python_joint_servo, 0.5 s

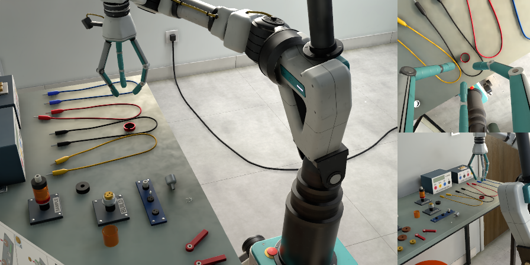R joints 114 56 -72 107 -75 114 30, 480 -226 127, -1 0 -100, -90 -43 1, 40, tips 0 -26 200, 23 13 200, -23 13 200. Torso joints 179. Camera 668 879 766, -27 -77 -57, -94 33 0
arm.servo_j([1.993, 0.983, -1.248, 1.869, -1.310, 1.994, 0.521])
arm.gripper.move(0.040)
arm.move_thumb(0.000, -0.026, 0.200)
arm.move_index(0.023, 0.013, 0.200)
arm.move_middle(-0.023, 0.013, 0.200)
torso.move(0.179)

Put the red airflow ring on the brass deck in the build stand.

arm.servo_j([2.096, 1.018, -1.229, 1.952, -1.264, 1.997, 0.579])
arm.gripper.move(0.041)
arm.move_index(0.024, 0.013, 0.200)
arm.move_middle(-0.024, 0.013, 0.200)
torso.move(0.125)
